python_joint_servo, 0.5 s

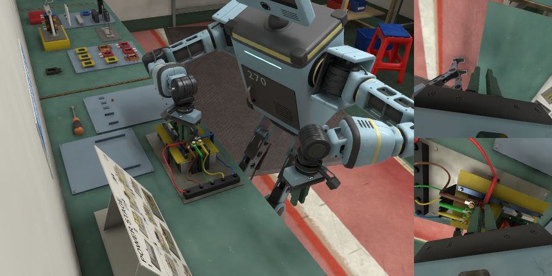R joints 92 27 -73 110 73 -102 61, 436 -84 98, 1 1 -100, 31 -95 -1, 9. L joints 124 79 -102 120 -90 87 -65, 400 393 144, 1 0 -100, 96 -28 1, 15. Torso joints 431. Base. Camera 1088 751 911, -54 -59 -61, -76 65 3
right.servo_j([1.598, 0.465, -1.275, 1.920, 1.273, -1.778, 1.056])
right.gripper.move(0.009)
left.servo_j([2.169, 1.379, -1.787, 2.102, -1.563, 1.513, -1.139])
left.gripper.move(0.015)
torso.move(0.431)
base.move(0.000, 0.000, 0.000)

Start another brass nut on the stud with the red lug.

right.servo_j([1.492, 0.433, -1.155, 1.923, 1.191, -1.874, 2.211])
right.gripper.move(0.000)
